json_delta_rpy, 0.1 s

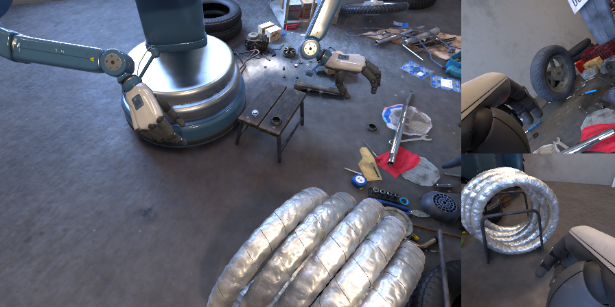R 519 0 343, 2 56 -83, 100 0 2, 39, tips 21 24 176, 21 108 178, 9 61 105, -14 57 94, -30 55 84. L 340 727 260, 27 48 -84, -41 -73 -55, 80, tips 21 -16 177, 30 -117 178, 6 -117 178, -18 -118 173, -39 -121 155. Camera 1190 78 1002, -64 8 -77, 15 99 -3

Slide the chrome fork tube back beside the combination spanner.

{"left": {"position": {"x": 0.1, "y": 0.1, "z": -0.8}, "grip": 0.59}}
